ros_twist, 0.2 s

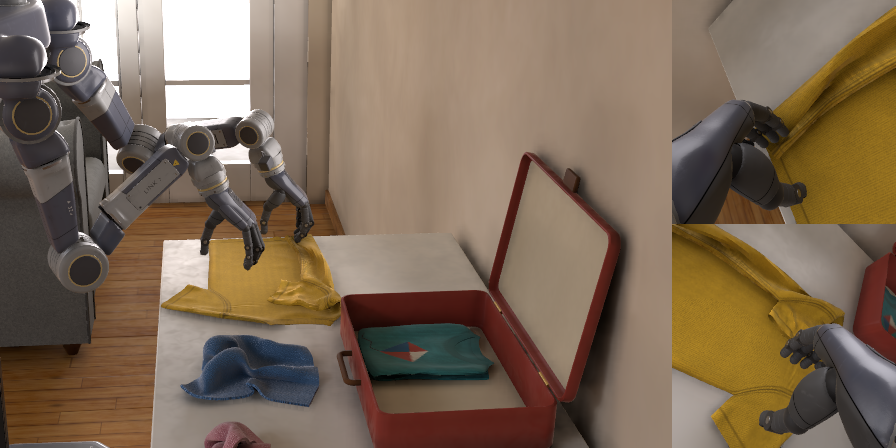R 414 -78 88, -26 2 -97, 96 -6 -26, 69, tips 15 5 125, 21 89 125, 4 89 125, -13 90 122, -28 91 108. L 533 175 33, -26 -1 -97, -97 -2 26, 60, tips 15 -9 124, 21 -84 125, 4 -84 125, -13 -84 121, -28 -87 110. Base. Camera 420 -1970 858, 10 93 -35, 99 -10 2

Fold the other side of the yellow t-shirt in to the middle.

right_twist: {linear: {x: 0.000, y: 0.000, z: 0.000}, angular: {x: 0.00, y: 0.00, z: 0.00}}
right_gripper: {position: 0.070}
right_thumb: {thumb_x: 0.000, thumb_y: 0.000, thumb_z: 0.000}
right_index: {index_x: 0.000, index_y: 0.000, index_z: 0.000}
right_middle: {middle_x: 0.000, middle_y: 0.000, middle_z: 0.000}
right_ring: {ring_x: 0.000, ring_y: 0.000, ring_z: 0.000}
right_little: {little_x: 0.000, little_y: 0.000, little_z: 0.000}
left_twist: {linear: {x: -0.070, y: -0.003, z: -0.002}, angular: {x: 0.00, y: 0.00, z: 0.00}}
left_gripper: {position: 0.060}
left_thumb: {thumb_x: 0.000, thumb_y: 0.000, thumb_z: 0.000}
left_index: {index_x: 0.000, index_y: 0.000, index_z: 0.000}
left_middle: {middle_x: 0.000, middle_y: 0.000, middle_z: 0.000}
left_ring: {ring_x: 0.000, ring_y: 0.000, ring_z: 0.000}
left_little: {little_x: 0.000, little_y: 0.000, little_z: 0.000}
cmd_vel: {linear: {x: 0.000, y: 0.000}, angular: {z: 0.00}}
